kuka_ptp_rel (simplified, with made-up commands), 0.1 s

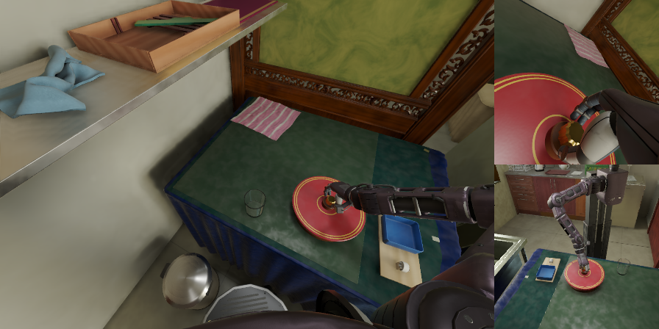R joints 79 76 -132 103 2 -23 98, 405 -368 100, 1 0 -100, 100 0 1, 38, tips 13 14 104, 20 64 105, 5 65 105, -8 33 55, -18 33 50. Torso joints 823. Base. Camera 125 -14 724, 62 -9 -78, -15 -99 0

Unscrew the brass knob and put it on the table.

PTP_REL {A1 -1.65, A2 -2.06, A3 2.53, A4 1.35, A5 4.65, A6 -9.60, A7 6.07}
GRIP(38.0)
